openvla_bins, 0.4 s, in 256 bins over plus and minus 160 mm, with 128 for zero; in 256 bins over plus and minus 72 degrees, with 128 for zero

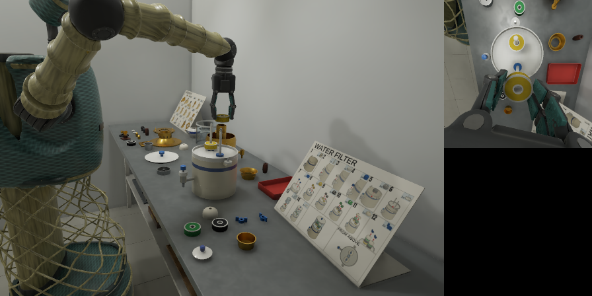R 2 -130 1100, -3 95 30, 99 -2 16, 52. Base. Camera 557, 4 -95 -31

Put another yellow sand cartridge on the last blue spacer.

125 137 135 128 128 128 96 128 128 128
